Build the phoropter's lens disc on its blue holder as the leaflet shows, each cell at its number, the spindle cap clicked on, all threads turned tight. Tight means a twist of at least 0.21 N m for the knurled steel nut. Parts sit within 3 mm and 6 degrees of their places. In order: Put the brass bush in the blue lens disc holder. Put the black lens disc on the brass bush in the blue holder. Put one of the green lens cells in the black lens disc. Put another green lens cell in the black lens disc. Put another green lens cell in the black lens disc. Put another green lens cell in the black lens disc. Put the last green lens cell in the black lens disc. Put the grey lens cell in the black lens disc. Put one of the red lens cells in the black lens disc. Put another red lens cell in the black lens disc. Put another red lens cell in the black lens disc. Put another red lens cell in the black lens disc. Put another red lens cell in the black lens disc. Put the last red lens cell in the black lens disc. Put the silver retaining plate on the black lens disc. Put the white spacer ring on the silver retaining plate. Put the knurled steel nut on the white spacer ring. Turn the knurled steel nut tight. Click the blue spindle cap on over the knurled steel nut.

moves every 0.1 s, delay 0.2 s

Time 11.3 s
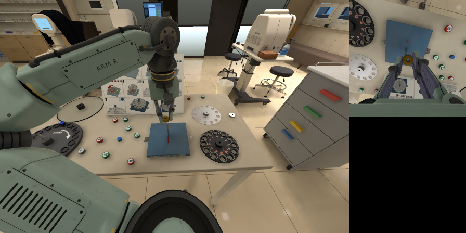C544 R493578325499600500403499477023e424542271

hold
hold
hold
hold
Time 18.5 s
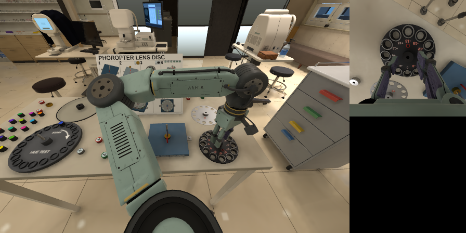C544 R547600316500600500412500453046e458551317

hold
R500506500
R500511500
R500513500
R500511500
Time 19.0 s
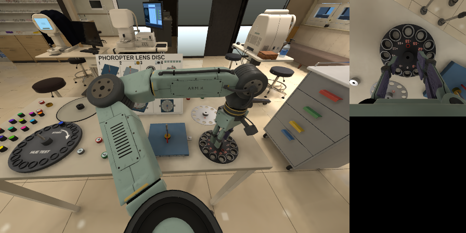C544 R547601316500600500412500453046e458552317

R500508500
R500505500
hold
hold
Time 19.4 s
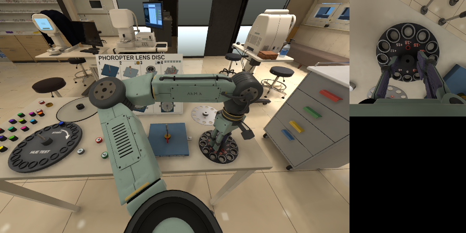C544 R547606316500600500412500453046e457554318

hold
R500500500501499500477
hold
R500500500500500500500
hold
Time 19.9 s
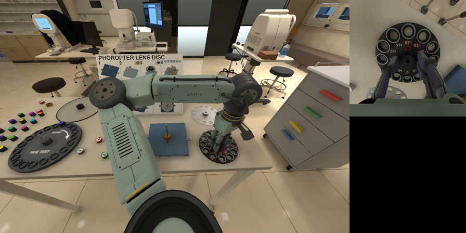C544 R547607316500600500412500453045e457554318

hold
hold
hold
R500500500500500500490
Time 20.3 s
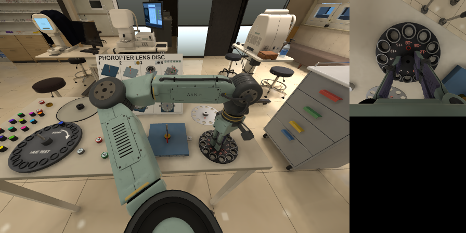C544 R547607316500600500412500453030e457554318

hold
hold
hold
hold
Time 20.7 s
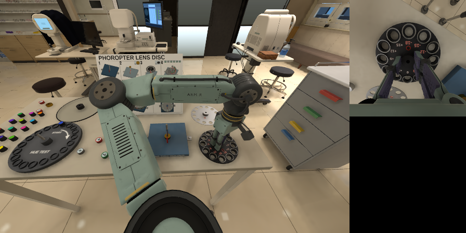C544 R547607316500600500412500453030e457554318

R500489500
R498478500
R492467501500502500500
R483462503500504500500
